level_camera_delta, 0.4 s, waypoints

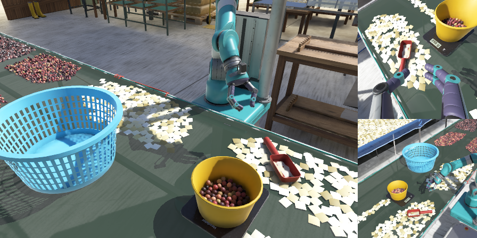R 208 432 731, 25 71 -66, -96 11 -24, 27, tips 0 -22 121, 10 20 122, -10 20 122. Camera 608, -1 55 83, 100 2 0

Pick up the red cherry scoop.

R548560453487516517507t500497501i500504500m500504500
